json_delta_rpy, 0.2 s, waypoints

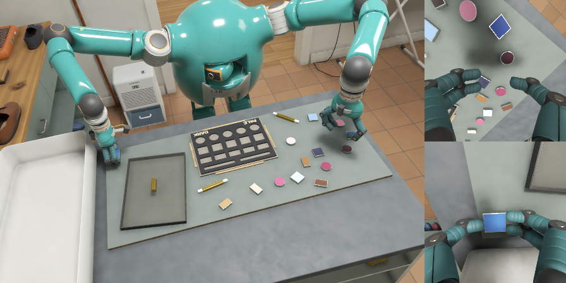R 357 -458 8, 0 0 -100, 100 -3 0, 29, tips 0 -24 128, 12 22 129, -12 22 129. L 556 258 87, 0 0 -100, 87 50 0, 42, tips 0 30 130, 12 -28 130, -12 -28 130. Base. Camera 1187 -213 877, -67 8 -74, 22 97 -10

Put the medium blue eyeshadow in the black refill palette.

{"right": {"position": {"x": -0.2, "y": -0.1, "z": -3.3}, "rotation": {"roll": 0.0, "pitch": 0.1, "yaw": 0.0}, "grip": 0.11, "thumb": {"thumb_x": 0.0, "thumb_y": 4.1, "thumb_z": -1.1}, "index": {"index_x": 0.0, "index_y": -1.9, "index_z": 0.2}, "middle": {"middle_x": 0.0, "middle_y": -1.9, "middle_z": 0.2}}, "left": {"position": {"x": 0.4, "y": -0.4, "z": 0.1}, "thumb": {"thumb_x": 0.0, "thumb_y": -0.1, "thumb_z": 0.2}, "index": {"index_x": 0.0, "index_y": -0.2, "index_z": 0.1}, "middle": {"middle_x": 0.0, "middle_y": -0.2, "middle_z": 0.1}}, "base": {"forward": -0.1, "left": 0.2, "turn_left": 0.0}}
